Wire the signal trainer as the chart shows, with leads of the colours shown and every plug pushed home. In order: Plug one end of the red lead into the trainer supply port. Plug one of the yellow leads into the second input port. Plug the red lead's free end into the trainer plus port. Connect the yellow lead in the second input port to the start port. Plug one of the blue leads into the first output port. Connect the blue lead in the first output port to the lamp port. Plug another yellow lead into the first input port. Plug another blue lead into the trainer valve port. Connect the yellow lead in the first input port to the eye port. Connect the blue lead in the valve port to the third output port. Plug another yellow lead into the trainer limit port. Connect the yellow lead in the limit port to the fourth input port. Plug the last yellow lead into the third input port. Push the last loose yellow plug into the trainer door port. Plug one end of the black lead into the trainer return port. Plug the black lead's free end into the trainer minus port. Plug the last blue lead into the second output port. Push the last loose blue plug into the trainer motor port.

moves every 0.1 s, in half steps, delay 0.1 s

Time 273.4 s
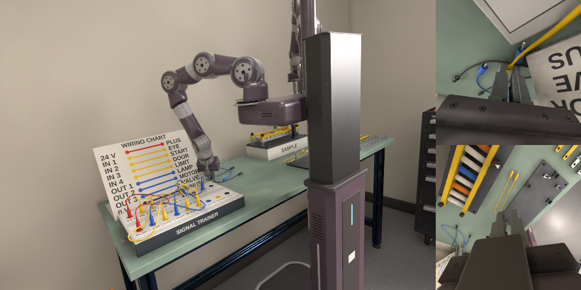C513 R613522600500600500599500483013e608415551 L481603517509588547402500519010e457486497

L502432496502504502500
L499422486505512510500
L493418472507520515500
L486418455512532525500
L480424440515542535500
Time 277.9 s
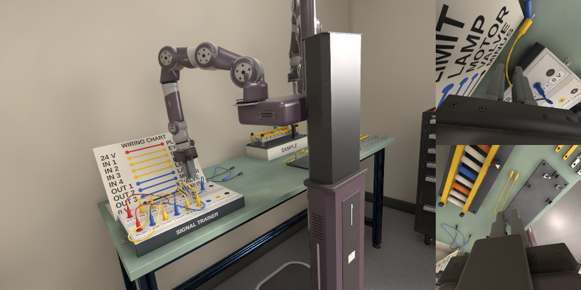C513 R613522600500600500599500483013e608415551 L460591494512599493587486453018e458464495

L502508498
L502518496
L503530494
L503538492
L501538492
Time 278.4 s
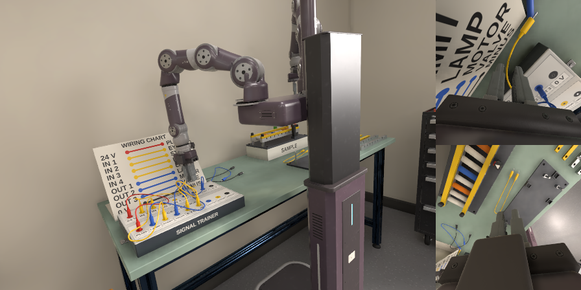C513 R613522600500600500599500483013e608415551 L460595493513599493587486454018e457468495

L501530494
L500520498
L502512498
hold
hold
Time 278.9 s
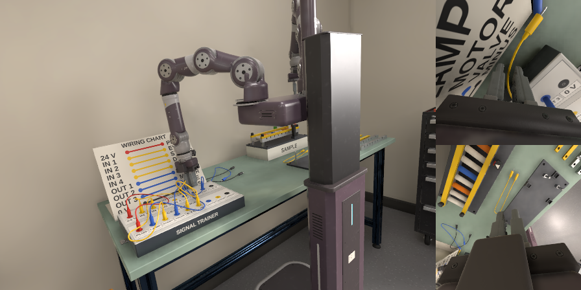C513 R613522600500600500599500483013e608415551 L460603492513599493587486454018e456476495

hold
L500498500500500500482
hold
hold
hold
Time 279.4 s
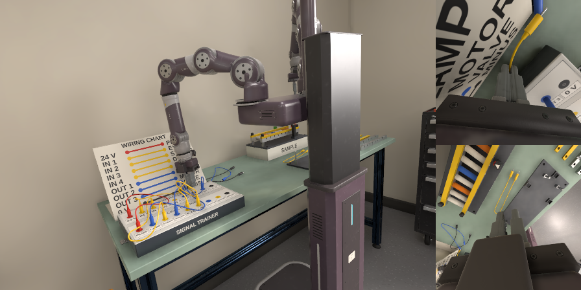C513 R613522600500600500599500483013e608415551 L460603492513599493587486454002e456476495

hold
hold
L504486496
L505470493
L509450489
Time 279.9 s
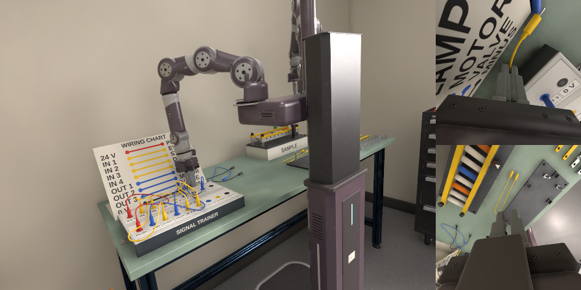C513 R613522600500600500599500483013e608415551 L460600492512599493588486454002e456473494

L512434483
L514428479
L516428476
L517428472
L521430466
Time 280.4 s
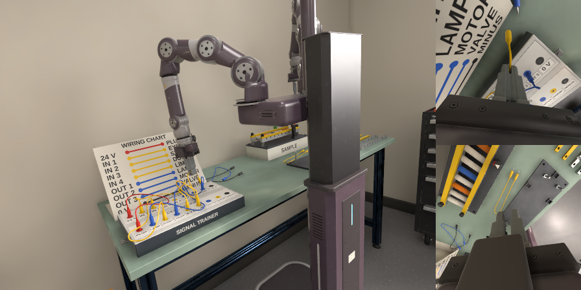C513 R613522600500600500599500483013e608415551 L463581487512599494588486454002e461454489

L526440459
L532452453
L541470446
L551486441
L553496443
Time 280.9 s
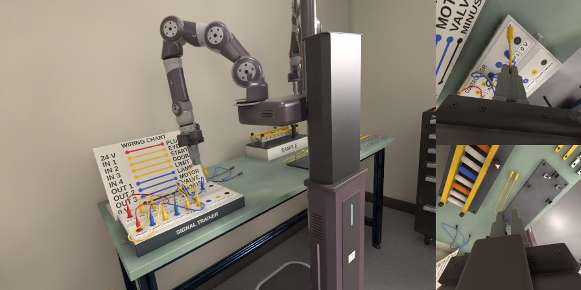C513 R613522600500600500599500483013e608415551 L473570474512599494587486454002e470444477

L554502451
L556508475
L558514499
L561520524500500500500
L562526542
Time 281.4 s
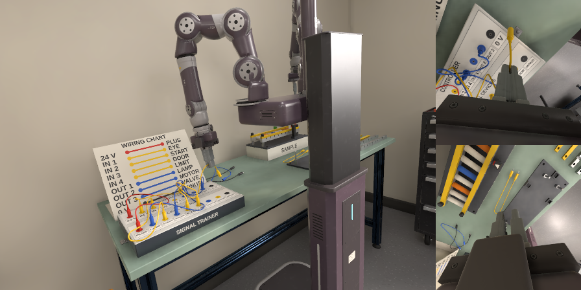C513 R613522600500600500599500483013e608415551 L486573469512599493588486454002e481446472

L563528550
L563528550
L561526547
L550522538
L528512519
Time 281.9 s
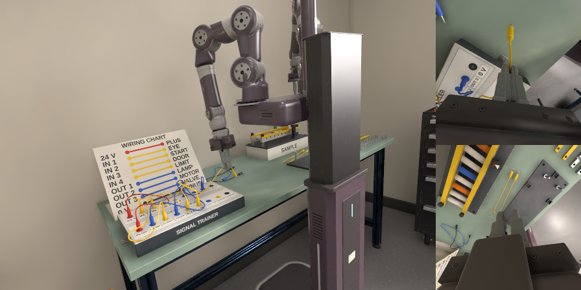C513 R613522600500600500599500483013e608415551 L503581482511599492588486454002e496454487

hold
hold
hold
L502500500
hold
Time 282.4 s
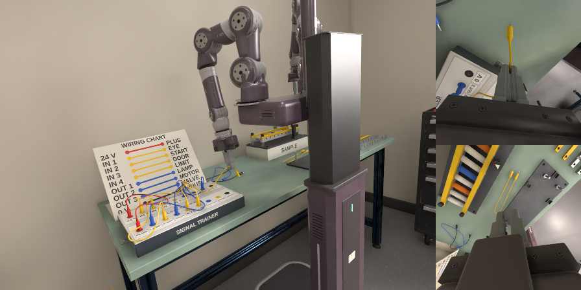C513 R613522600500600500599500483013e608415551 L504581483512599493588486454002e496455488

hold
hold
hold
L500500500
L503506506502500498500
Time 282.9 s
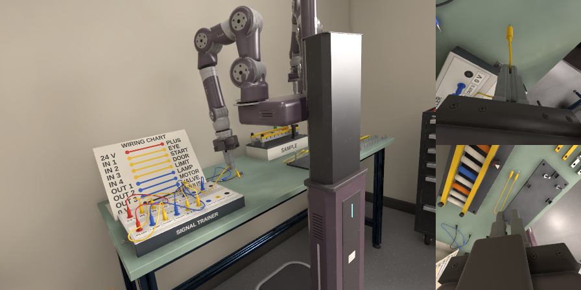C513 R613522600500600500599500483013e608415551 L505581483512599493588486454002e496455488

L507518511
L508532517502500498500
L508540517e475544538
L507542513e470548545
Re500500498 L503540508500500502500e481546536
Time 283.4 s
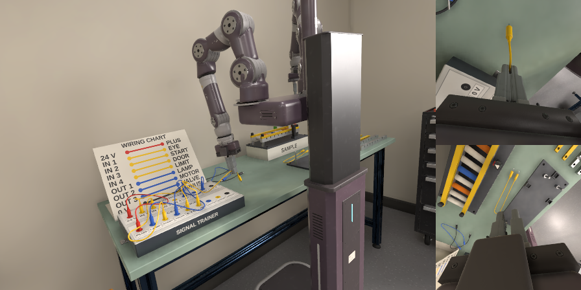C513 R613522600499600500599501483013e608415551 L507589487514599494587485454002e492462495

L502530502500500504500e490534525
L502514498
hold
L500498498500500500500
hold
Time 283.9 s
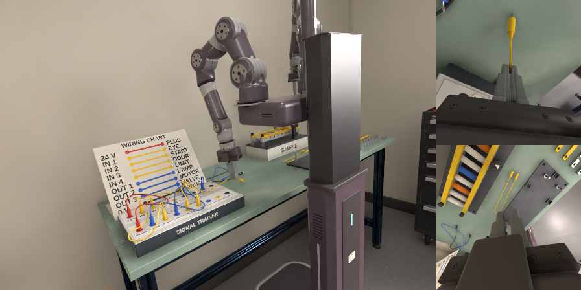C513 R613522600500600500599500483013e608416551 L507594488512599494588486454002e489469500

hold
L500500498
L500502498
L494516499
L490530497
L486538497
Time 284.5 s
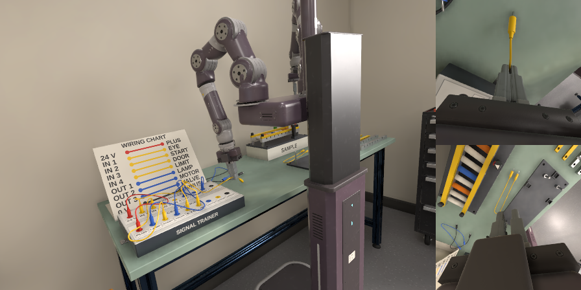C513 R613522600500600500599501483013e608416551 L506597488513599494587486454002e487473500

L486536497
L490528497
L494516499500502502500
L498506500
hold
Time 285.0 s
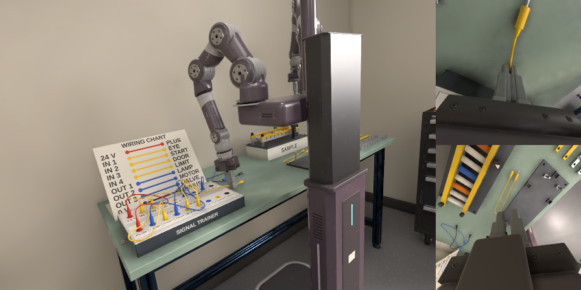C513 R613522600500600500599500483013e608416551 L503605487512599493587486453002e486479499

L500500498
hold
hold
L500498498500500500517
hold
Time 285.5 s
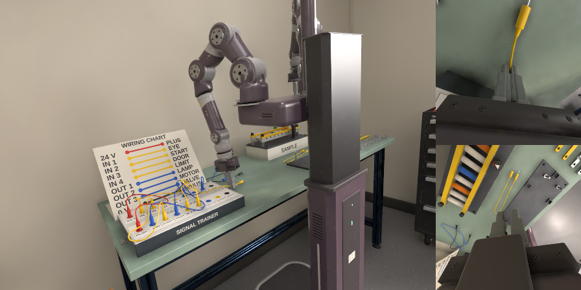C513 R613522600500600500599500483013e608416551 L503605487512599493587486453002e485479499

hold
hold
L502496500
L502484500
L500466498
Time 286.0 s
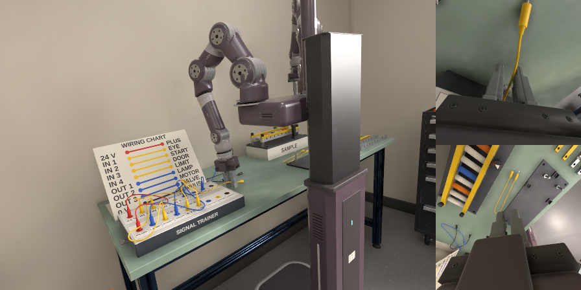C513 R613522600500600500599500483013e608416551 L503604487512599493587486453019e486479499

L500442498
L500428498
L502436498
L502456498
L500478498
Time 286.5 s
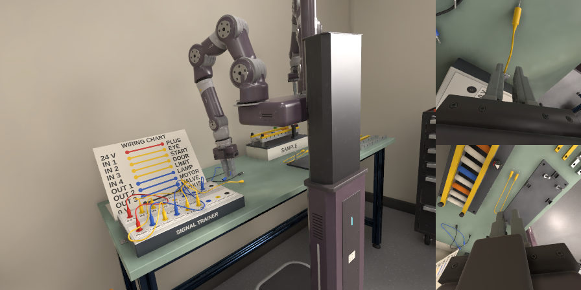C513 R613522600500600500599500483013e608416551 L503589487512599494587487453019e488462497

hold
hold
hold
L499486506502510500500
L494470517504524502500
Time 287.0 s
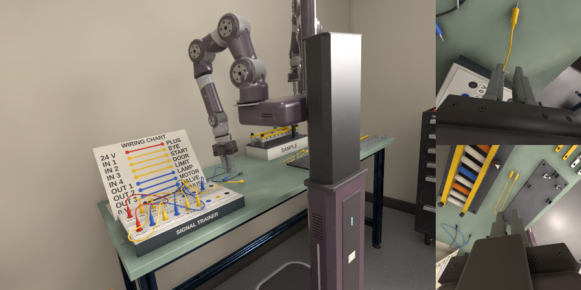C513 R613522600500600500599500483013e608416551 L503587487512599493587486453019e488461497

L489452529508542503500
L486440540513558505500
L484442548514568505500
L485452552514572505500
L489466553514574505500
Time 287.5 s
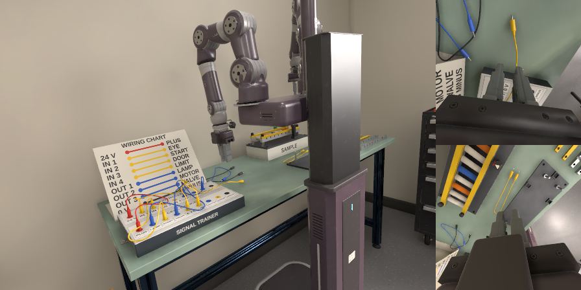C513 R613522600500600500599500483013e608416551 L500575496507600498560495420019e495448498

L493478557514576505500
L495488559514576505500
L499494558517574506500
L505498558517570506500
Re500498500 L509498555515568507500e521506508
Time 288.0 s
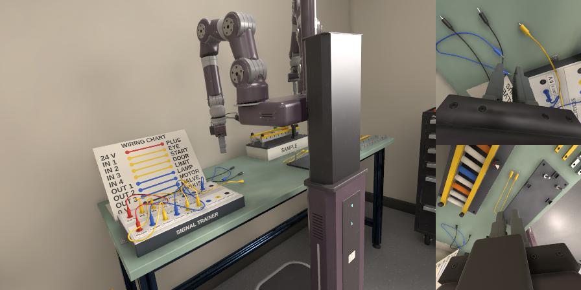C513 R613522600500600500599500483013e608416551 L498569514503599510488510401019e500443504

L511498555515568509500e521508508
Re500500500 L515498557515572511500e521508510
Re500498500 L520498558515572511500e523508510
L524498558517572510500
L527498554517570510500
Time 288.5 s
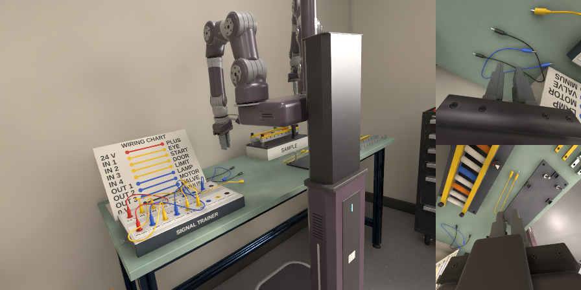C513 R613522600500600500599500483013e608415551 L502569528504598519434517427019e505444506

L529496550515566509500
L523496536513550507500
L516498523509532505500
L507498509504516502500
L502500500502504500500
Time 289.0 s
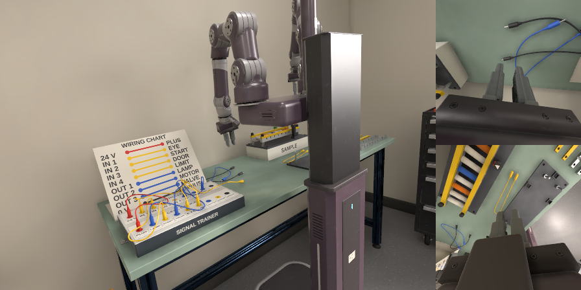C513 R613522600500600500599500483013e608415551 L508569540509596527405516473019e510447508

hold
L500498498
hold
B495505500
B486514500
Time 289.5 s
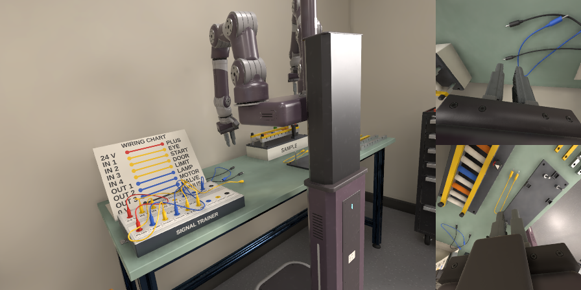C513 R613522600500600500599500483013e608415551 L508569540509596528405517474019e509447508

B476524500
B467533500
B461539500
B458542501
B458542501
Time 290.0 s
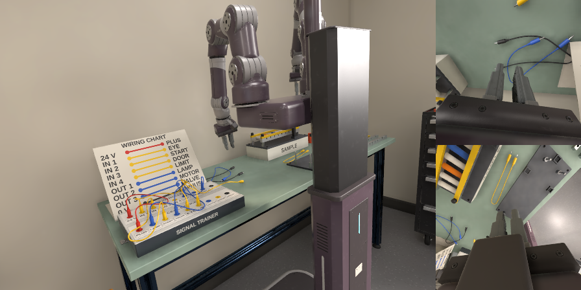C513 R609522577500600501599501483013e604415524 L504569517509596528405517474019e505447482

B460540500
B464536500
B471529500
B480520500
B490510500
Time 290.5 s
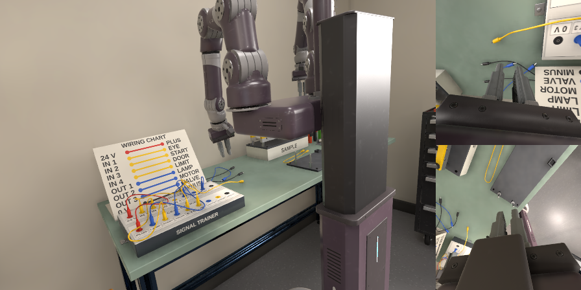C513 R605522552500600501599500483013e600415504 L500569492509596528405517474019e501447461

hold
hold
hold
hold
hold
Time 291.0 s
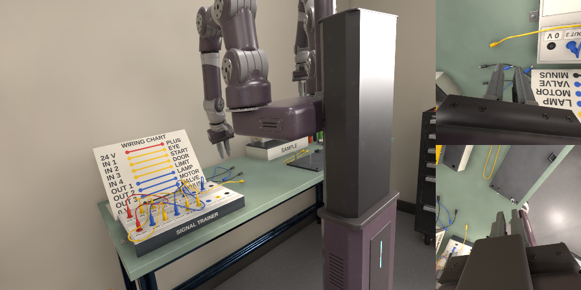C513 R604523550500600500599500483013e599415500 L499569490509596528405517474019e501447457

hold
hold
hold
L507502507502508502500
L513506513506520503500
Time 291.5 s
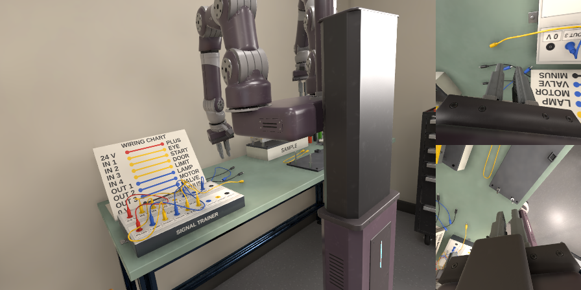C513 R604522549500600500599500483013e599415500 L499569489509596528405517474019e501447457

L522512522511536507500
L529518531513550509500
L536524537515556511500
L540530536517558510500
L539538532517554510500
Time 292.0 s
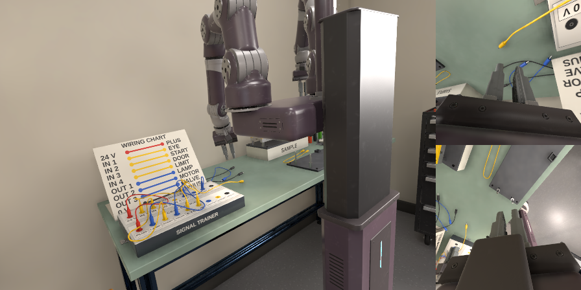C513 R604522550500600500599500483013e599415500 L507575498515593533402510516019e505456460

L537548529515548511500
L526554518513534507500
L515554509508520503500e500556522
Re500500500 L504544502504510502500e496540522
L500528500e497524514
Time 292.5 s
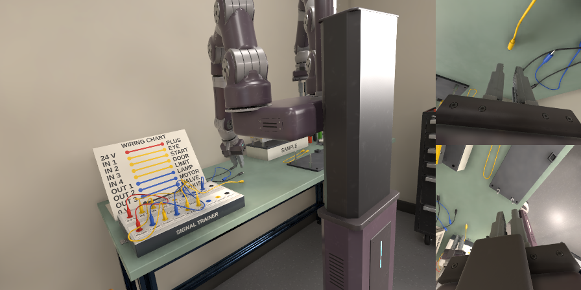C513 R604522550500600500599501483013e599416500 L514587504520591536412501547019e507468463

L500512498
hold
hold
hold
L498516500500502500500
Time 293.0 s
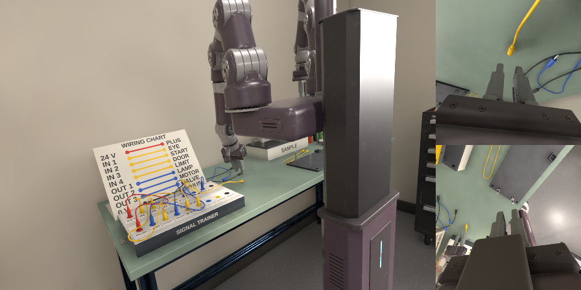C513 R604522550500600500599501483013e599416500 L514591504520591537413500549019e506472465

L498534502502506500500
L500546502502506500500
L500546500502506500500
L500536498
L500522498
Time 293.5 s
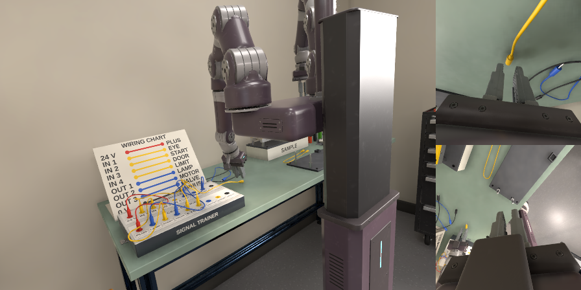C513 R604522550500600500599501483013e599416500 L514601505523590536415500553019e505483468

hold
L500500496
hold
hold
L500500498
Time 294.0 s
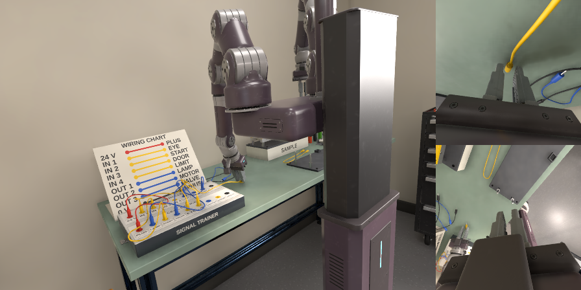C513 R604522550500600500599501483013e599416500 L514603505522590537415500553019e505484468

hold
L500500498
L500504498
L500506498
L500504498
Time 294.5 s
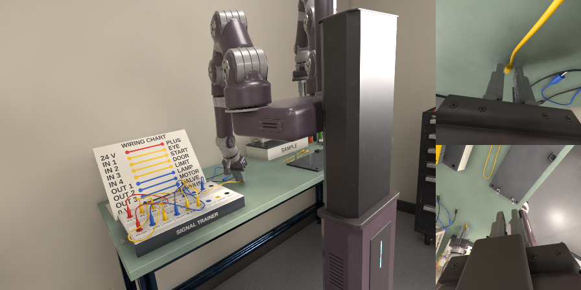C513 R604522550500600500599501483013e599416500 L514605505522590536415500553019e505485468

L500502498500500500481
hold
hold
hold
L500492498
L500478498
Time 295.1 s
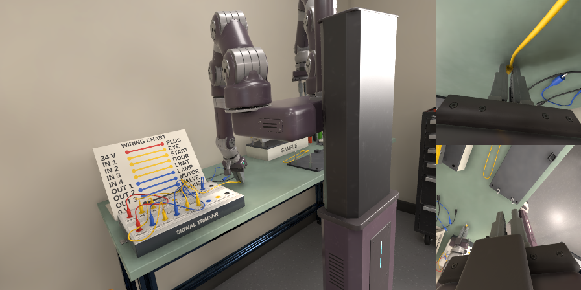C513 R604522550500600500599500483013e599416500 L514605505522590536415500553010e505485468

L500456500
L500432502502504500500
L491418507506512503500
L477416514513522507500
L462418522521534510500
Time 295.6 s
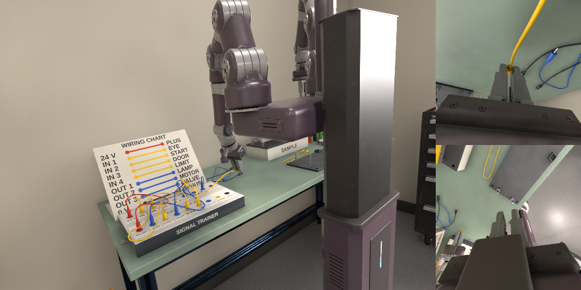C513 R604522550499600500599501483013e599416500 L513589506522590538418496557010e505473466

L444420529528546516500
Re500498500 L432428528532554521500e463466467
L426440523535556527500
L421456515537556531500
L420472505537556533500
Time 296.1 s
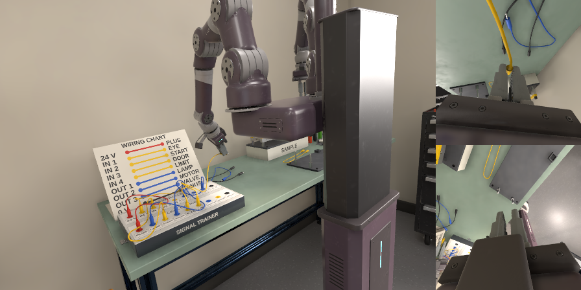C513 R604522550499600500599501483013e599415500 L494570514528581552461460583010e494461457

L421484497533554535500
L425490489531550535500
L426494481531550535500
L423496471532550537500
L424498461530550541500
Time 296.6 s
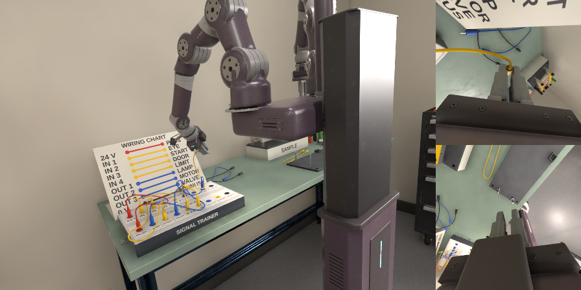C513 R604522550499600500599501483013e599415500 L473567510532572561519432571011e482467449

L425498453530550543500
L429498444528550544500
L430498436526550544500
L435498430524550542500
L443498425522548540500
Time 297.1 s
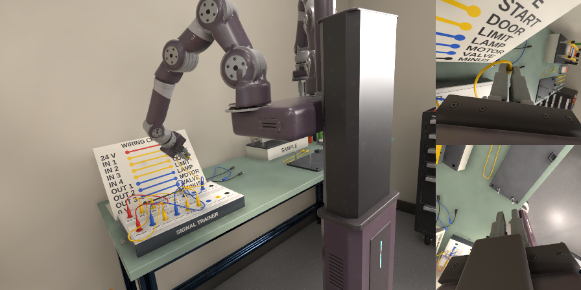C513 R604522550499600500599501483013e599415500 L454567495534568565571437530011e472473438

L448500420522546540500
Re500500502 L449500410522546540500e479522452
L453498402520548540500e479520450
Re500502496 L460496397518548539500e483516449
L466494393517546537500
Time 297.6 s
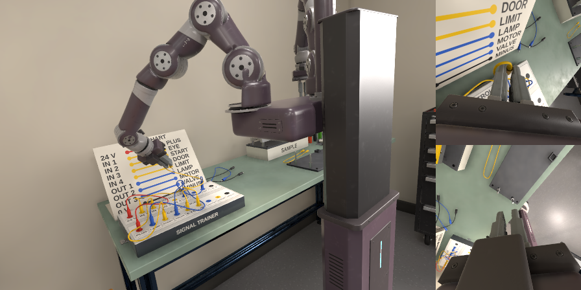C513 R604522549500600500599501483013e599416500 L441567473536568564592463487011e467478428

L474490392515544535500
L482490397513542531500
L489492407513538527500
L495506430510530519500
L502524460505520514500
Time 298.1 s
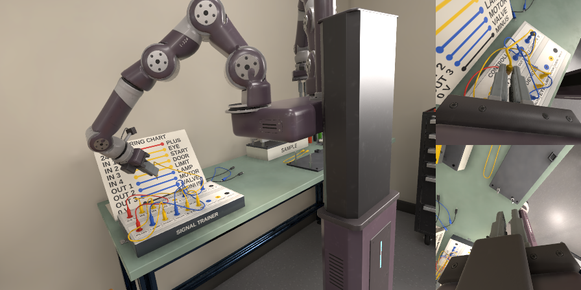C513 R604522549500600500599501483013e599416500 L435566445540570559585496447011e464480413

L509534485503512508500
L508530501
L505520506
hold
hold
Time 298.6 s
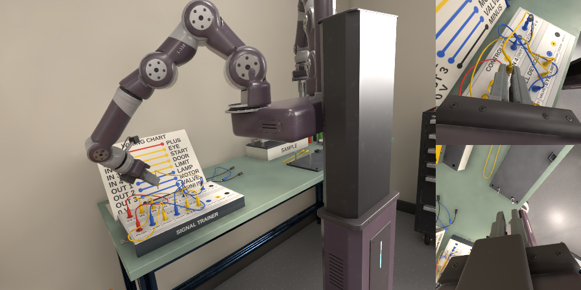C513 R604522549500600500599500483013e599416500 L437573443541571558582500443011e463485412

L504498500
hold
hold
L509508511
L518522524502500498500
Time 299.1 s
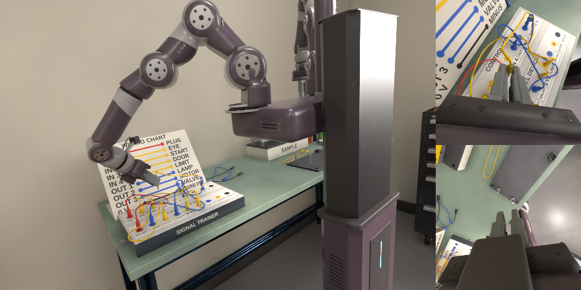C513 R604522549500600500599500483013e599416500 L437573444541571558582500443011e463485413

L530534537506500497500
L534542545506500497500
L534546543506500497500
L529546535506498497500
L518536520
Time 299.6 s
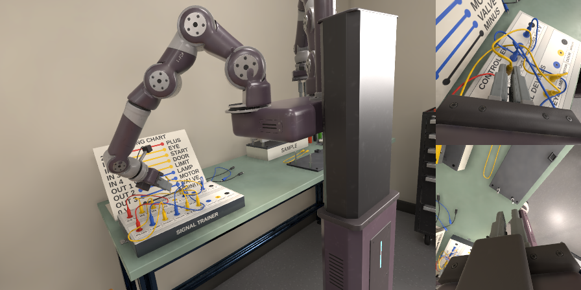C513 R604522549500600500599500483013e599416500 L445584454543567561582499442011e463491417

L507524507
L504510500
L502502498
hold
hold
hold
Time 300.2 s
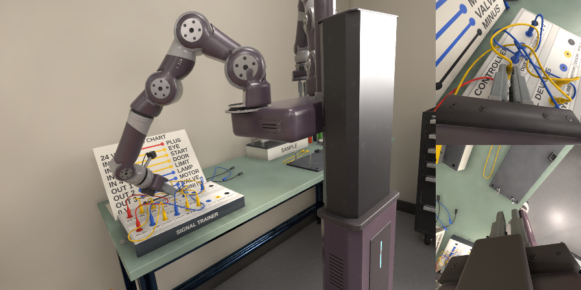C513 R604522549500600500599500483013e599416500 L446588456543566561582500443011e463496418

L502502500
L502506500
L500508500
L500510498
L502510498
L502510500
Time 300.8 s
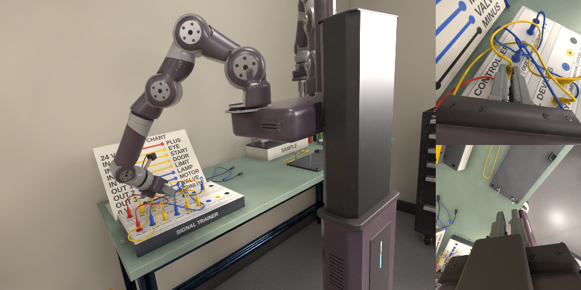C513 R604522549500600500599500483013e599416500 L446591456543566562582500443011e463498418

L502510500
L502512500
L502512500
L502516500
L502518500
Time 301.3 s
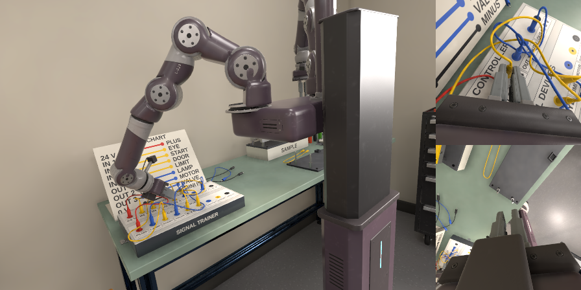C513 R604522549500600500599501483013e599416500 L446592456543565562582500443011e462500418

L502516500
L502514500
L502512500
L502508500
L502506500
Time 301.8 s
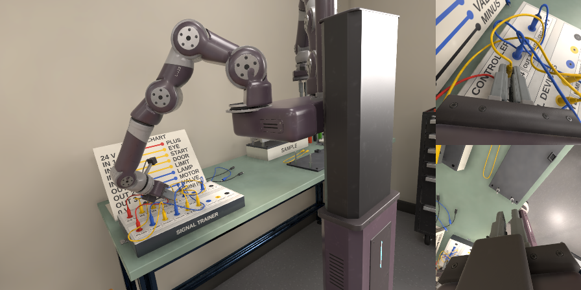C513 R604522549499600500599501483013e599416500 L446594456543565563582500443011e462501418

hold
hold
hold
L500500500500500500500
hold
hold
